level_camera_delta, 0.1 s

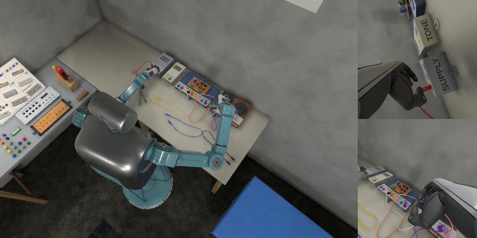R 172 1263 724, -45 87 21, 43 0 90, 10, tips 18 29 107, 18 65 108, 7 44 74. L -260 1424 1153, -18 43 89, -96 11 -25, 9, tips 17 -30 107, 18 -64 108, 7 -43 74. Base. Camera 1527, -3 90 44, 100 3 0

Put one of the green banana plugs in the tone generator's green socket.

R500500500500500500501t500500500i500500500m500500500 L500470499499500499501t500500500i500500500m500500500 B500500500
